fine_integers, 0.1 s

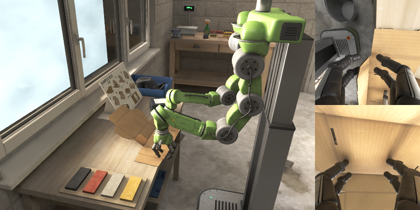R 490 -41 23, 33 1 -94, -2 100 1, 88, tips 18 -51 147, 18 52 146, -18 49 147, -18 -50 147. L 409 177 30, -7 -17 -98, 100 -8 -5, 35, tips 18 28 147, 18 -23 147, -18 -24 147, -18 24 146. Base. Camera 190 1238 822, 22 -88 -43, -97 -24 0
48977,-4093,2340,-282,28079,133,8763,1846,-5140,14677,1842,5224,14627,-1842,4950,14691,-1842,-4954,14691,40881,17744,3009,22385,20696,-2536,3460,1837,2777,14660,1842,-2283,14694,-1842,-2362,14669,-1842,2428,14624,0,0,0

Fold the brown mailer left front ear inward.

48670,-4318,918,-176,28104,54,7295,1965,-4556,14759,1842,4112,14733,-1842,4983,14690,-1842,-4989,14690,44075,17176,3561,22134,20802,-2430,1241,1837,1377,14260,1842,-583,14093,-1842,-662,14069,-1842,728,14124,4,8,-1
